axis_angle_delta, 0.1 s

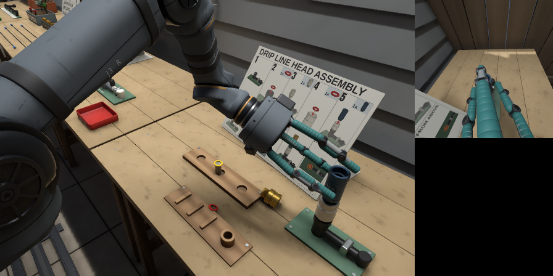R 497 -408 182, 8 -90 -44, -84 -30 46, 60. Base. Camera 45 -420 557, 67 46 -59, 55 -83 -2

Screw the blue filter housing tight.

position: 0.0 -0.1 -0.1; rotation: 1.00 0.09 -0.03 14.5
base: 0.0 0.0 0.0
